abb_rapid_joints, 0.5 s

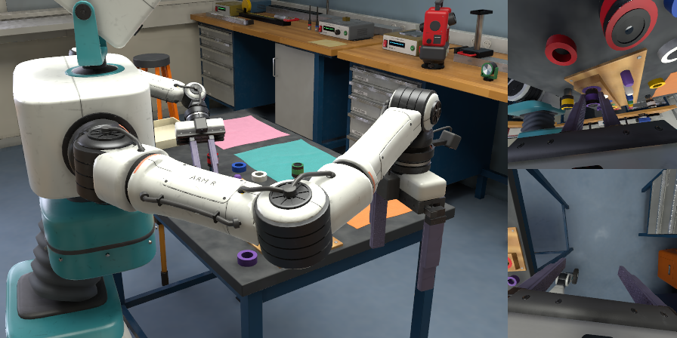R joints 86 59 -74 92 -92 103 -147, 485 -355 115, 0 0 -100, 0 -100 0, 128. L joints 62 85 -82 100 -43 71 80, 347 295 24, -9 -76 -64, 99 -12 0, 31. Torso joints 354. Base. Camera -26 -1048 628, 32 86 -39, 93 -35 -2
T_ROB_R: MoveAbsJ [86.4,58.5,-73.6,91.7,-91.5,103.3,-147.3], vmax, fine, tool0;
T_ROB_R: g_MoveTo 128.0;
T_ROB_L: MoveAbsJ [62.1,84.9,-82.1,99.7,-42.8,71.4,80.4], vmax, fine, tool0;
T_ROB_L: g_MoveTo 30.6;
Set_torso [353.9];
Set_base [0.0,0.0,0.0];

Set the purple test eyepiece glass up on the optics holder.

T_ROB_R: MoveAbsJ [86.5,58.5,-73.6,91.6,-91.5,103.4,-147.3], vmax, fine, tool0;
T_ROB_L: MoveAbsJ [62.1,85.0,-82.0,99.9,-43.1,71.2,80.6], vmax, fine, tool0;
T_ROB_L: g_MoveTo 49.9;
